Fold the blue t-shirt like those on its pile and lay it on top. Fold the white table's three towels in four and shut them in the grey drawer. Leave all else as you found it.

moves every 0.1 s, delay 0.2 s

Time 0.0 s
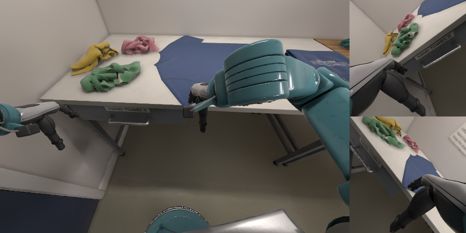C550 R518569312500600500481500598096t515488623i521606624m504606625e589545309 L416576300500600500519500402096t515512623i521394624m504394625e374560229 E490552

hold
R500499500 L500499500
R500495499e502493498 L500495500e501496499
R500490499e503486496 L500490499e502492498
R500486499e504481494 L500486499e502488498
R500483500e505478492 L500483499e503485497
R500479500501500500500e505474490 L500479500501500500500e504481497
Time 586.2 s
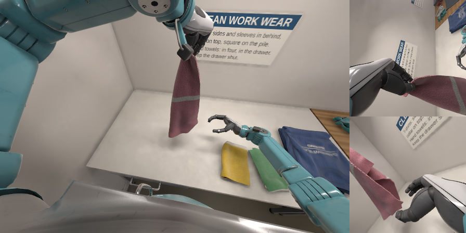C548 R551622344402514486486500599056t515512624i521582625m504582625e596592261 L512533345490586550421523444002t516462625i522446626m503445626e426512315 E510550

hold
hold
hold
hold
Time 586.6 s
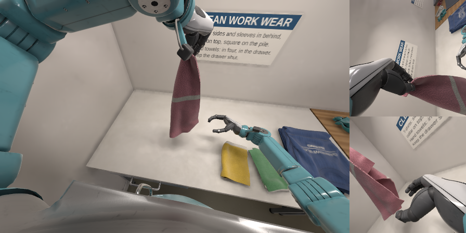C548 R551622344402514486486500599056t515512624i521582625m504582625e596592261 L512533345490586550421523444002t516462625i522446626m503445626e426512315 E510550

hold
hold
hold
hold
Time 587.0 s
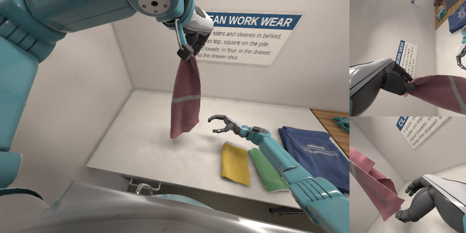C548 R551622344402514486486500599056t515512624i521582625m504582625e596592261 L512533345490586550421523444002t516462625i522446626m503445626e426512315 E510550

hold
hold
hold
hold
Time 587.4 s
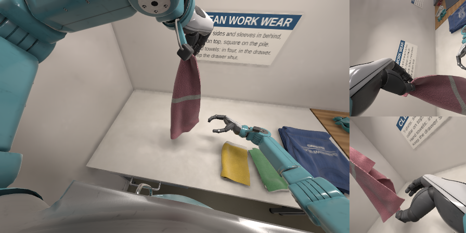C548 R551622344402514486486500599056t515512624i521582625m504582625e596592261 L512533345490586550421523444002t516462625i522446626m503445626e426512315 E510550

hold
hold
hold
hold
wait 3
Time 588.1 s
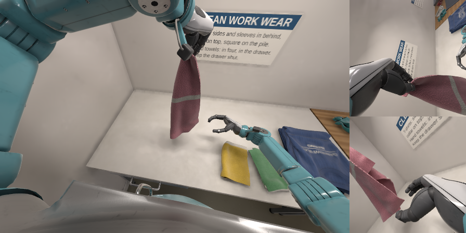C548 R551622344402514486486500599056t515512624i521582625m504582625e596592261 L512533345490586550421523444002t516462625i522446626m503445626e426512315 E510550

hold
hold
hold
hold
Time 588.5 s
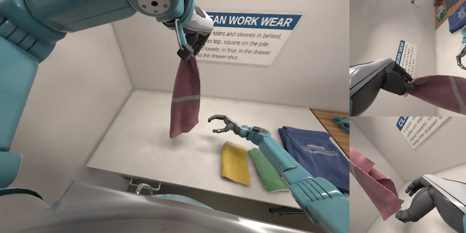C548 R551622344402514486486500599056t515512624i521582625m504582625e596592261 L512533345490586550421523444002t516462625i522446626m503445626e426512315 E510550

hold
hold
hold
hold
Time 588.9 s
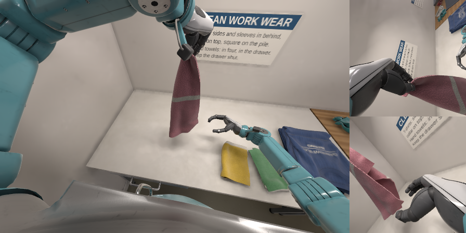C548 R551622344402514486486500599056t515512624i521582625m504582625e596592261 L512533345490586550421523444002t516462625i522446626m503445626e426512315 E510550

hold
hold
hold
hold
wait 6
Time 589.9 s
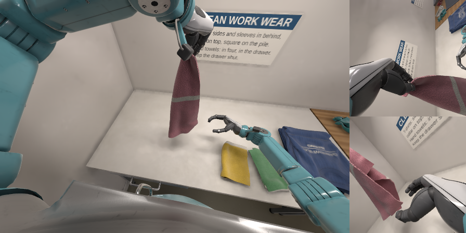C548 R551622344402514486486500599056t515512624i521582625m504582625e596592261 L512533345490586550421523444002t516462625i522446626m503445626e426512315 E510550

hold
hold
hold
hold
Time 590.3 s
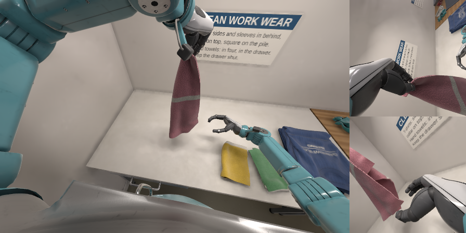C548 R551622344402514486486500599056t515512624i521582625m504582625e596592261 L512533345490586550421523444002t516462625i522446626m503445626e426512315 E510550

hold
hold
hold
hold
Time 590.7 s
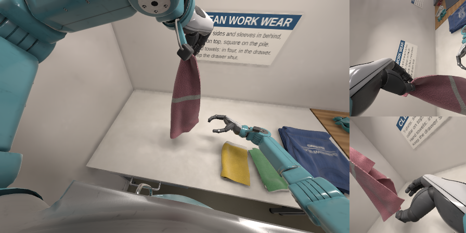C548 R551622344402514486486500599056t515512624i521582625m504582625e596592261 L512533345490586550421523444002t516462625i522446626m503445626e426512315 E510550

hold
hold
hold
hold
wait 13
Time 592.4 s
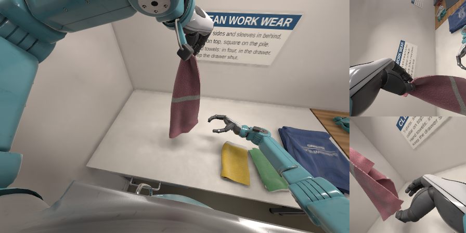C548 R551622344402514486486500599056t515512624i521582625m504582625e596592261 L512533345490586550421523444002t516462625i522446626m503445626e426512315 E510550

hold
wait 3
R497501505t500497500i500503500m500503500
R493502510500499500500
R487502514500497500500i500503500
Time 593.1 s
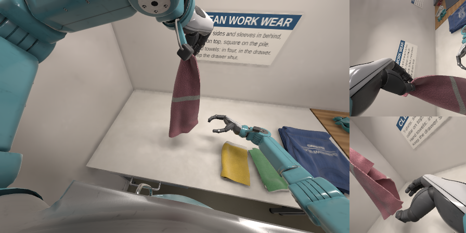C548 R551622344402514486486500599056t515512624i521582625m504582625e596592261 L512533345490586550421523444002t516462625i522446626m503445626e426512315 E510550

R484503516500497500500
R481503514500497500500
R480503511500496499500
R480503506
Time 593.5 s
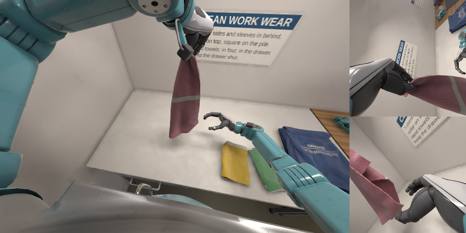C548 R545623349402513482482500598061t515509624i521585625m504585625e590589269 L512533345490586550421523444002t516462625i522446626m503445626e427512315 E510550

R480503502
R479504497500500500500
R479503494
R482503493
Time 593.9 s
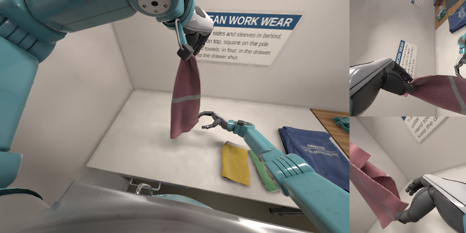C548 R537625351403514479479500598061t515509624i521585625m504585625e583587275 L512533345490586550421523444002t516462625i522446626m503445626e427512315 E510550

R487502494
R493501496
hold
hold
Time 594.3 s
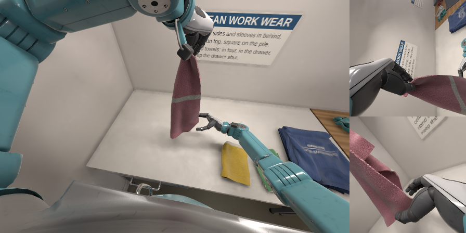C548 R529626349403514479479500598061t515509624i521585625m504585625e582591271 L512533345490586550421523444002t516462625i522446626m503445626e427512315 E510550

hold
hold
hold
hold
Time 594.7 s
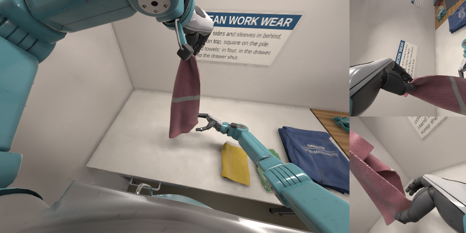C548 R529626348403514479479500598061t515509624i521585625m504585625e582592270 L512533345490586550421523444002t516462625i522446626m503445626e426512315 E510550

hold
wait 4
R496501499t500502500i500498500m500499500e502499500
R493501498t500506500i500494500m500493500e502501499
R495500498m500489500
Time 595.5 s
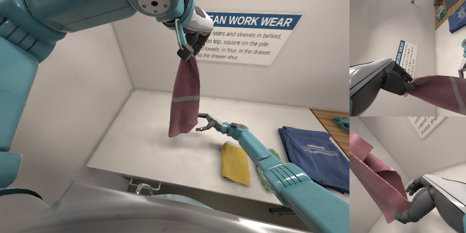C548 R529626348403514479479500598061t515509624i521585625m504585625e582592270 L512533345490586550421523444002t516462625i522446626m503445626e426512315 E510550

Rt500505500i500495500m500495500
R499500500t500504500i500495500m500495500
Rt500504500i500495500
hold
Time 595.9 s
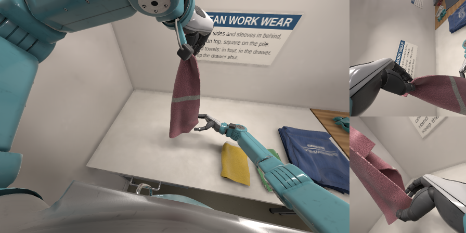C548 R527626348403514479479500598049t515514624i521579625m504577625e583592269 L512533345490586550421523444002t516462625i522446626m503445626e426512315 E510550

Ri500499500
Rt500509499i500494499m500496499
Rt500501500i500499500m500499500
Rt500508499i500495499m500497499
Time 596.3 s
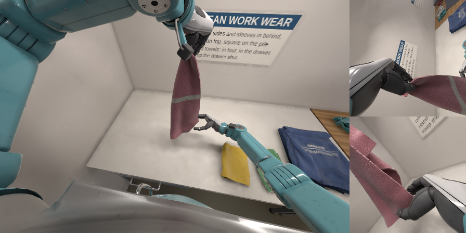C548 R527626348403514479479500598042t515518624i521575625m504575625e583592269 L512533345490586550421523444002t516462625i522446626m503445626e427512315 E510550

Rt500500501i500499501m500498501
Rt500503500i500497500m500496500
Rt500502501i500497501m500496501
Rt500504500i500496500m500495500
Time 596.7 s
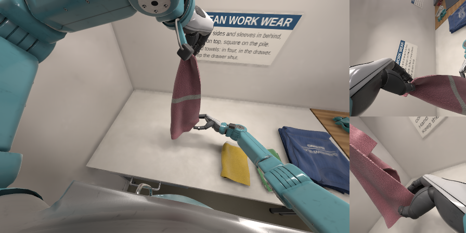C548 R527626348403514479479500598033t515524624i521571625m504571625e583592269 L512533345490586550421523444002t516462625i522446626m503445626e427512315 E510550

Rt500504500i500496500m500495500
Rt500504500i500495500m500494500
Rt500504500i500495500m500495500
Rt500504500i500495500m500495500
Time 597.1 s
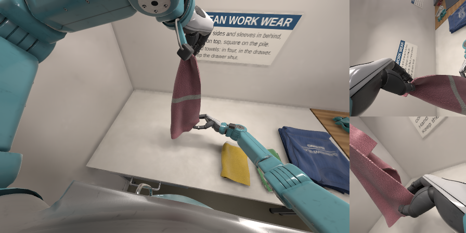C548 R527626348403514479479500598025t515526624i521567625m504567626e583592269 L512533345490586550421523444002t516462625i522446626m503445626e427512315 E510550

Rt500504500i500495500m500494500
Rt499504500i500495500m500494500
Rt499504500i500495500m500494500
Rt500504500i500495500m500494500
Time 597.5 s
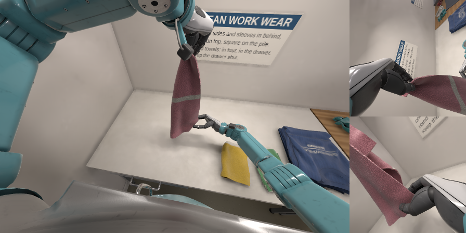C548 R527626348403514479479500598015t516531624i521561625m504560626e583592269 L512533345490586550421523444002t516462625i522446626m503445626e427512315 E510550

Rt500505500i500495500m500494500
Rt500505500i500495500m500494500
Rt500505500i500494500m500494500
Rt500506499i500494499m500495499
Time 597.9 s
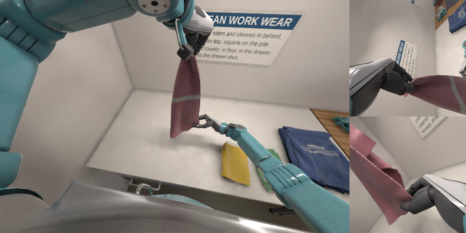C548 R527626348403514479479500598003t515536625i521555626m504552626e583592269 L512533345490586550421523444002t516462625i522446626m503445626e427512315 E510550

Rt500506499i500493498
Rt501517495i499489496m500493497
Rt503530487i497481491m501489493
Rt506541478i496474486m501484490
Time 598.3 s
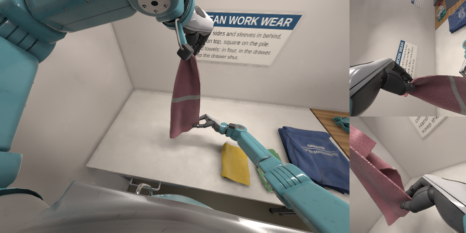C548 R527626348403514479479500598001t515535626i522552626m504550627e583592269 L512533345490586550421523444002t516462625i522446626m503445626e427512315 E510550

Rt506541478
Rm499485491
hold
Rt506540479
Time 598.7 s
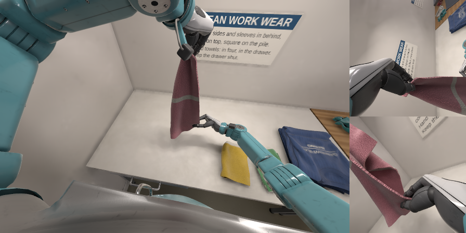C548 R527626348403514479479500598000t514537625i522550626m505549626e583592269 L512533345490586550421523444002t516462625i522446626m503445626e427512315 E510550

Ri496475487
Rt506540479
hold
Rt507541479i496475487
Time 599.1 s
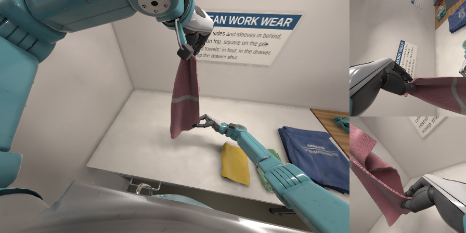C548 R527626348403514479479500598000t514537625i522550625m503549626e583592269 L512533345490586550421523444002t516462625i522446626m503445626e426512315 E510550

hold
hold
Rt507542479i496476487
hold
hold
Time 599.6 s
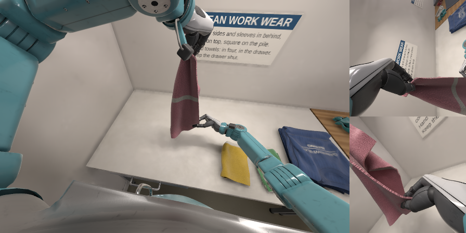C548 R527626348403514479479500598000t513537625i522548625m503548626e583592269 L512533345490586550421523444002t516462625i522446626m503445626e426512315 E510550

Ri496475486
hold
R503499499500500498500 L496500500500499499500
R508497498501501496500t507541478 L490501501499498498500
R513494496501503492500 L482503503497496496500
R518491494501504488500 L475506504495494495500
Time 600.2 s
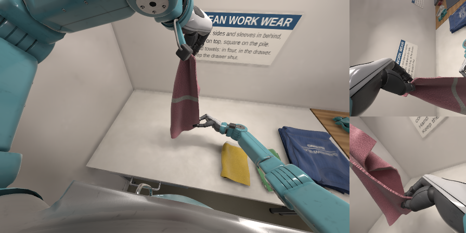C548 R528626348403516480479500598000t513538625i522549625m503549626e584592269 L511533345491586549421524443002t516462625i522446626m503445626e426512315 E510550

R520489493502505487500 L472508504494493494500
R519487492502505487500 L472509504494493494500
R518486492501505486500 L472511504494493494500
R518484493502505486500 L472511504494493493500
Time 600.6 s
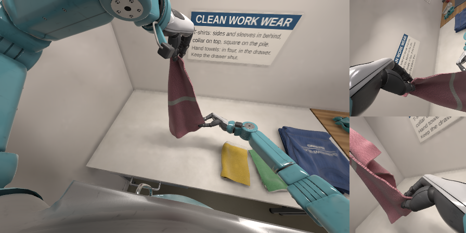C548 R536622345406532486486501599000t513538625i522549625m503549626e596591261 L501536346494590543429526435002t515462625i522446626m503445626e417516313 E510550

R517482493502505486500 L473513505494492493500
R516481493501505486500 L474515505494492494500e474511488
R515480493501505487500e530465497 L475516504494493494500e475510487
R514479493502504487500 L475517504494493494500
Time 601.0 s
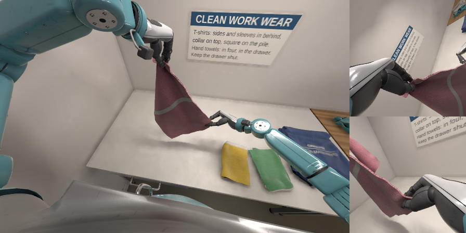C548 R543616343415552494494501600000t513538625i522549625m503549626e611583255 L489541348499594534439527425002t515462625i522446626m504445626e406522310 E510550

R513477493502504486500 L476519504494492493500
R511477493501505486500 L477521504494492493500
R511476494501505486500 L478521504494492493500
R510475494501505485500 L479522503494492493500m501515492
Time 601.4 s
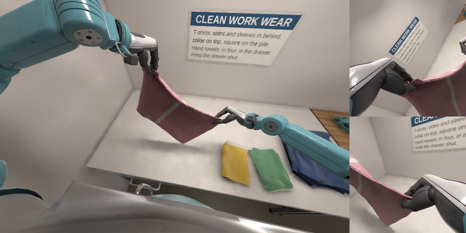C548 R550608340427568501500498600000t513538625i522549625m503549626e622569254 L479549349505596526450525417002t515462625i522446626m504445626e396528304 E510550

R508474494501505485500 L480523503494492493500
R506472495502506485500 L482524503494493493500t506460479
R505470496502506485500 L483525503494493493500
R503466496502505485500 L484527503494492493500
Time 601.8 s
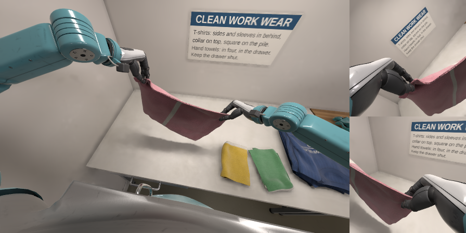C548 R554597338443582508508495600000t513538625i522549625m503549626e626563253 L471559350513597519463522410002t513462625i522446626m500445626e388533297 E510550

R501464496501505485500 L485528503494492493500
R500466496501505485500 L486529502494492493500
R499474494500504486500e494485521 L489528500494493495500
R498486493499504488500e493488519 L493525498494494498500e497504496
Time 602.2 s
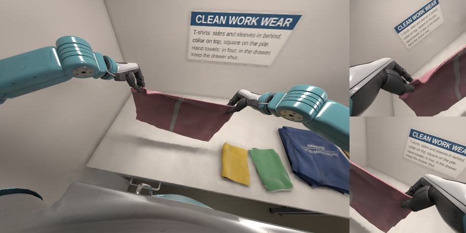C548 R556583336463592515514490598000t513538625i522549625m503549626e626558257 L465570351522597512475517405002t513462625i522447626m500445626e383538291 E510550

R497499488496503490500 L496522492494496501500t507459479e500502499
R496510482493501493500 L496519484494498505500e498501498
R496515479492500495500 L496515479495499507500
R497517481494500497500 L496510480496499506500
